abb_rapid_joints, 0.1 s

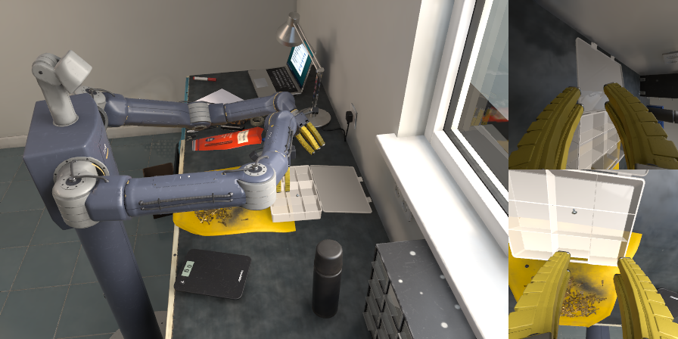R joints 89 15 -96 82 -121 101 -134, 637 -21 988, -1 0 -100, -18 -98 0, 67. L joints 59 20 -36 48 -114 75 -6, 848 159 957, 38 -73 -56, 4 -60 80, 33. Camera 286 -1154 2006, 17 76 -63, 96 -26 -6
T_ROB_R: MoveAbsJ [89.2,15.1,-96.2,82.1,-120.8,101.1,-133.6], vmax, fine, tool0;
T_ROB_R: g_MoveTo 67.2;
T_ROB_L: MoveAbsJ [58.8,20.2,-36.1,47.9,-113.6,75.0,-6.0], vmax, fine, tool0;
T_ROB_L: g_MoveTo 33.2;

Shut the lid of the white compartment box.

T_ROB_R: MoveAbsJ [87.3,10.9,-96.6,77.9,-121.5,99.2,-132.6], vmax, fine, tool0;
T_ROB_R: g_MoveTo 66.2;
T_ROB_L: MoveAbsJ [55.8,17.6,-30.4,42.9,-108.2,69.7,-11.6], vmax, fine, tool0;
T_ROB_L: g_MoveTo 36.4;
